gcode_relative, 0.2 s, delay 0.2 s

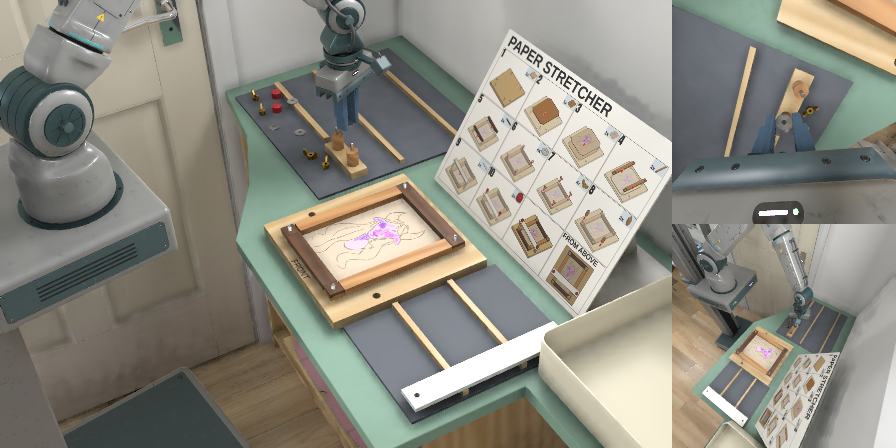R 578 -24 94, 0 0 -100, -95 -30 0, 21. Base. Camera -226 -1227 1065, 41 65 -64, 81 -58 -7

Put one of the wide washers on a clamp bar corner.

G91 G1 X-0.2 Y-54.0 Z-1.5 A0.0 B0.0 C10.7 S16.4
